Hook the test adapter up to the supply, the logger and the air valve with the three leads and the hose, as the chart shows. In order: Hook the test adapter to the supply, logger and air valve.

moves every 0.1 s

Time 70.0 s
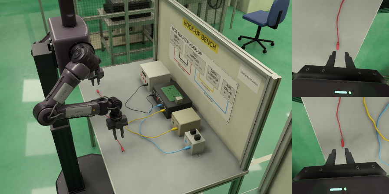C538 R466787527508598481593500537029e389708489 L413786657491598519410500456029e333712645

R508503503 L507503504
R508510501 L506510504
R506516499 L503516505
R504516498 L500516505
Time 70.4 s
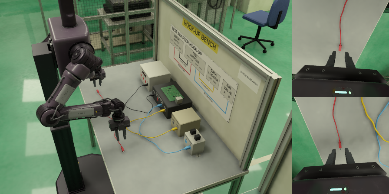C538 R470791527508598481593500537029e392712491 L416791659491598519410500456029e336715647

R501512498 L499512503
hold
R499501499 L499501500
hold
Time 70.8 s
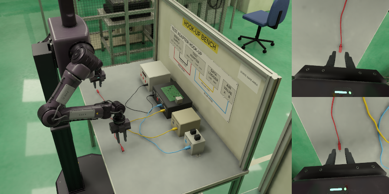C538 R470794527508598481593500537029e392713492 L415794660491598519410500456029e336714650

hold
R500500500
hold
L499500499
hold
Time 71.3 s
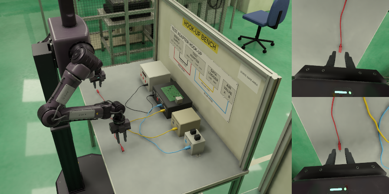C538 R470794526508598481593500537029e392713492 L415794660491598519410500456029e336714651

hold
hold
R500505498 L500505501
R499511496 L499511502499501500500
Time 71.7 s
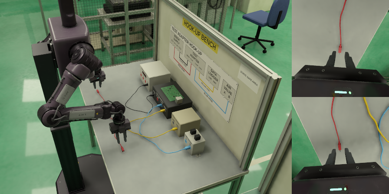C538 R470794526508598481593500537029e392713492 L415794660491598519410500456029e337714652

R499518495 L499517504
R500521494 L498520505500501500500
R501520494 L498519505500501500500
R501516496 L498516504
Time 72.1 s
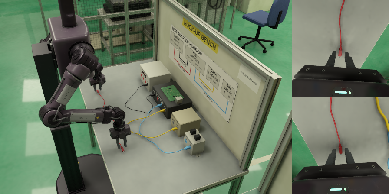C538 R470803524508598481593500537029e393715494 L414803662491598519410500457029e339714658

R501511497 L499511502
R500507498 L500506501
hold
L499500500
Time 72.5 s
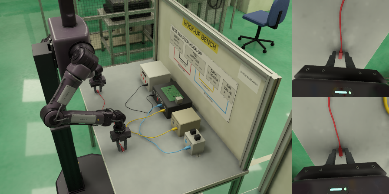C538 R470807523508598481593500537029e394716494 L414806663491598518409500457029e340714661

hold
R500500500500500500471 L500500500500500500471
hold
hold
hold
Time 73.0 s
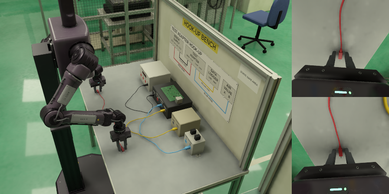C538 R470807523508598481593500537026e394716494 L414806663491598518409500458029e340714661

hold
hold
hold
hold
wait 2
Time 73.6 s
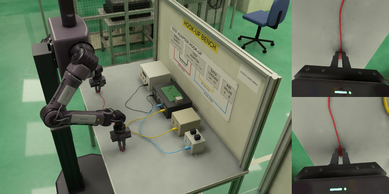C538 R470807523508598481593500537011e394716494 L414806663491598518409500457011e340714660

R499494501500498500500 L500494498500502500500
R499487502500496500500 L501486497500505500500
R498476504500492500500 L501476495500508500500
R498467508500489500500 L504467493500512500500
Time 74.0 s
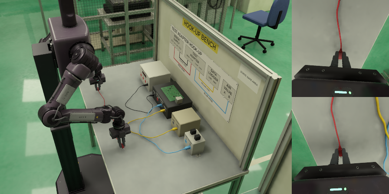C538 R470799525510598482589500546011e393714492 L415799661493598519406500466011e338713659

R500464515500486500500 L508464494500515500500
R504467522500484500500 L514468498500517501500
R511477531500483501500 L522479504500517501500e513523464
R517488539500483501500 L529488508501517500500e524526472
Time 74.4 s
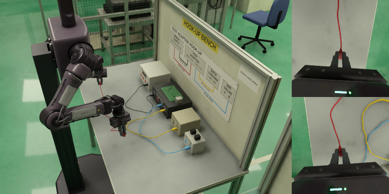C538 R472787536513598484575500566011e398712486 L422787661498598520400500491011e338717645

R521496545500483500500 L533495512500517500500e529528479
R522499548500483500500 L535499514500517500500e532526484
R521500548501483500500 L535501514500518500500
R520499549501483500500 L533500514500518500500
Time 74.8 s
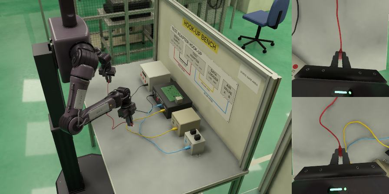C538 R482787557517598488556500583011e416724490 L438786668503598520402499519011e352729638

R520499548501483500500 L532499514500517500500
R520499547501483500500 L533499513500517500500
R520500547500483500500 L534499513500517500500
R520499547500483500500 L534499513500518500500
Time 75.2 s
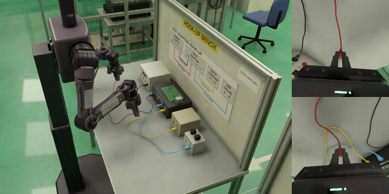C538 R490786575519598492535501594011e429734505 L451786673507598518409499541011e368736637

R521499547501483500500 L533499513500518499500
R520499548501483500500 L533499513500517499500
R520499547501483500500 L533499513501517500500
R520499547501484500500 L533499513501518500500
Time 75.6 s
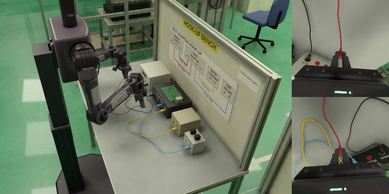C538 R499786597520598497510501600011e440738522 L466786679512598516423499564011e383739643

R520499546501484500500 L533499513500518500500
R520499545500483499500 L532499512500517499500
R518501539500483499500 L529501510500517499500
R514505531501483500500 L524504508500517500500
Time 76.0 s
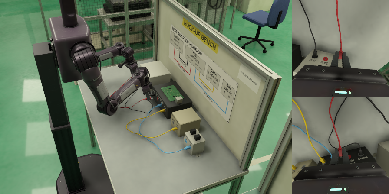C538 R508787617521598502484501599011e451737538 L480787685516598512443499582011e395738652

R510514520501485500500e518493516 L517511505500516500500
R508520510501487500500 L510518503500513499500
R505518503501491500500 L505517501500509499500
R502513500501495500500 L502512500500506499500
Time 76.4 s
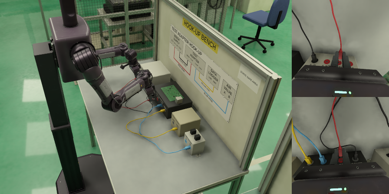C538 R511795624519598507465500594011e457735542 L486794688518598508461499592011e396735663

R501506498 L500506499
R500501498500499500500
hold
hold
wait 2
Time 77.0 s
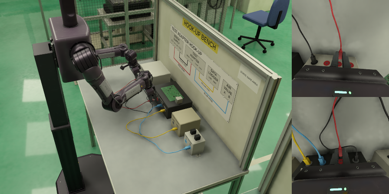C538 R512796624519598508463500593011e458734542 L486796688519598508463500593011e395734665

R499499498 L499498498
R498499498 L499498497
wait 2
L499499499
hold
R500499499
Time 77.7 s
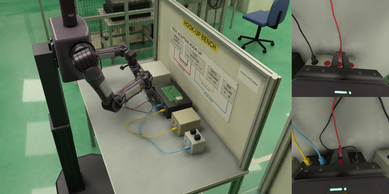C538 R511796623519598507463500593011e457734542 L486795687519598508462500593011e395734664

R501499499
R503499499
R506499500
R507499501
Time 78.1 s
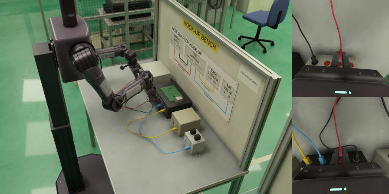C538 R513796624519598507463500593011e458734543 L486795687519598508462500593011e395734664

R507498502
R507498502
R507499502
R507500502
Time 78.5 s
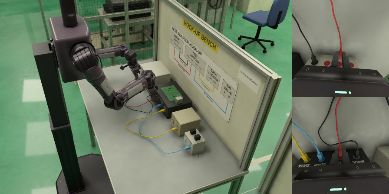C538 R516796625519598507463500593011e460733545 L486795687519598508462500593011e395734664

R508499502
R509499502
R510499503
R510499503
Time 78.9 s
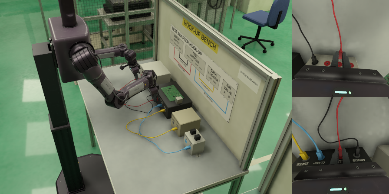C538 R518796626518598507463500593011e462732547 L486795687519598508462500593011e395734665

R510499503
hold
R508499502
hold
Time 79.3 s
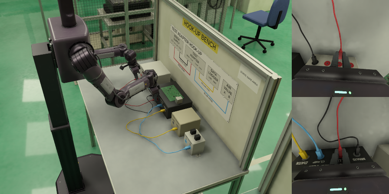C538 R519796626518598507463501593011e463731548 L486795687519598508462500593011e395734665

hold
R504499501
R500499499
R499499499
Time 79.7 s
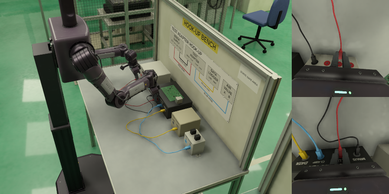C538 R519796626519598507463500593011e462732547 L486796688519598508462500593011e395734665

R498499498
hold
hold
hold
hold
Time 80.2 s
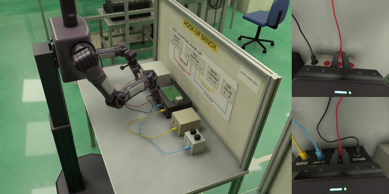C538 R519796626519598508463500593011e462732546 L486796688519598508462500593011e395734664

R498499499500500500518 L501498499
L502499499500501500500
L504499500
L505499501
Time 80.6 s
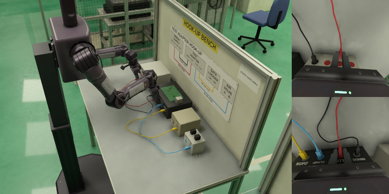C538 R519796626519598507463500593025e462732546 L487795688519598508463500593011e396734665

L506499502
L508499502
L508499502
L508499501
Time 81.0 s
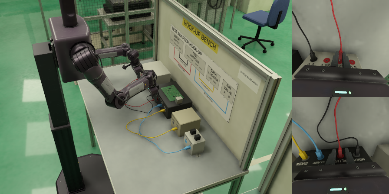C538 R519796626519598507463500593029e462732546 L491796689519598508463500593011e399733666

L507499501500500500500
L508498502
L509499503
L510499503
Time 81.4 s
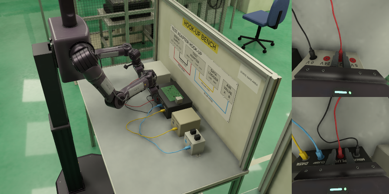C538 R518796626519598507463500593029e462732546 L492796690518598507464500593011e403732667

L510499503
L509499502
hold
hold
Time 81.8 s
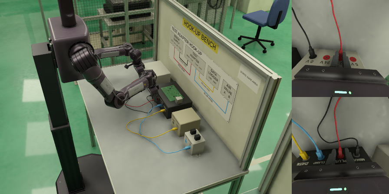C538 R518796626519598508463500593029e462732547 L493796690517598507464499593011e404732667

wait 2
L508499502
R502501499
R503501500
L508499502
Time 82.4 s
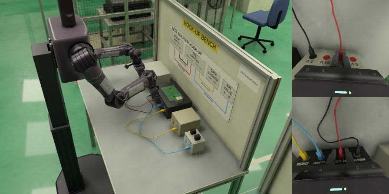C538 R519796626519598507463500593029e462732547 L493796690517598507464499593011e404732667

hold
hold
L504499500
L500499499
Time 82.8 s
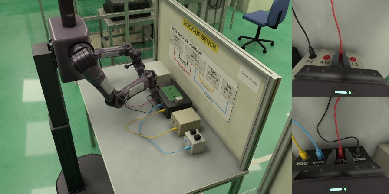C538 R519796626519598507463500593029e462732547 L493796690518598507463500593011e404732667

L499499498
R499499498 L498499498
hold
hold
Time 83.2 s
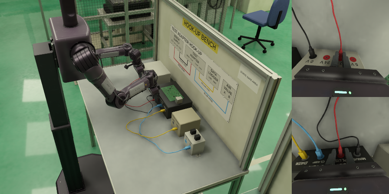C538 R519796626519598507463500593029e462732546 L493796690519598508463500593011e402732667

hold
hold
L498499498500500500518
hold
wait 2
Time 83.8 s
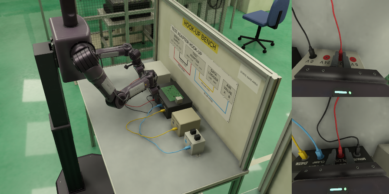C538 R519796626519598507463500593029e462732546 L493796690519598508463500593011e402732667

hold
hold
R499497499 L500496499
R498492498500500499500 L499491498500500499500
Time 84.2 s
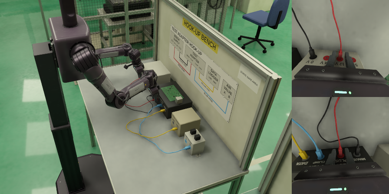C538 R519796626519598507463500593029e462732546 L493795690519598508463500593029e402733666

R496485497501500498500 L496484497501500497500
R492477496501500498500 L491478496502500496500
R486474494501500498500 L486475494503500494500
R479477492501500497500 L480477491503500493500
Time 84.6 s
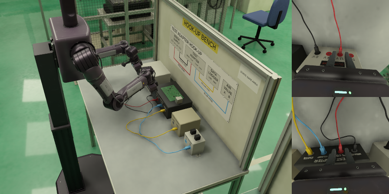C538 R516787625522597509463500593029e458734543 L490787689525596510463500593029e396735663

R472480488501500497540 L472479489503500493540
R465480486501500497540 L465479487503500493540
R463480485501500497540 L463480485502500493540e453496494
R465481486501500497540 L466481486502500494540
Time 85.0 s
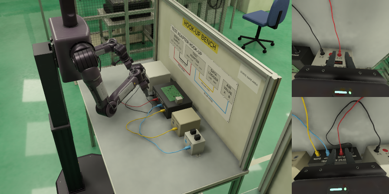C538 R502778619527596511463500593036e449737534 L476778683535592514463500593035e377735659

R473485489501500498534 L474486489502500495536
R483491492 L484491492501500497500
R492496496 L492495496
R497499498 L497498498500500499500
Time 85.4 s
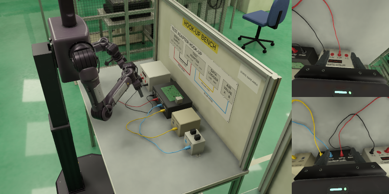C538 R493773616529595512463500593070e445738528 L468773680540590516463500593070e365732657

R499500499 L499500499
hold
hold
hold
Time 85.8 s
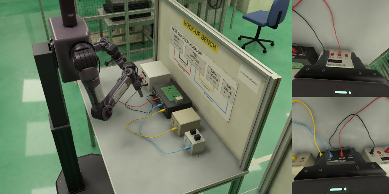C538 R493774616528595511463500593070e445738528 L468773680540590516463500593071e364731658

hold
hold
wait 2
R498499498
hold
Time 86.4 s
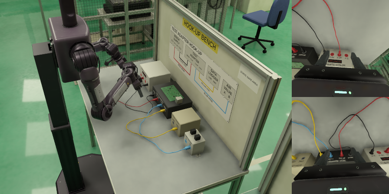C538 R493773615528595511463500593070e445738528 L468773680540590516463500593071e364731657

hold
hold
R500499499
hold
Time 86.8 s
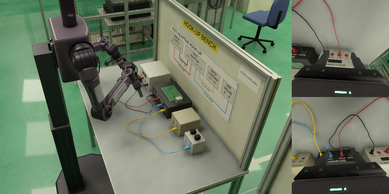C538 R493773615528595511463500593070e445738528 L468773680540590516463500593071e364731657

hold
hold
hold
hold
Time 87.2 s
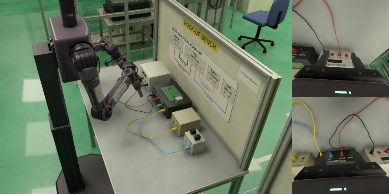C538 R493773615528595511463500593070e445738528 L468773680540590516463500593071e364731657

done
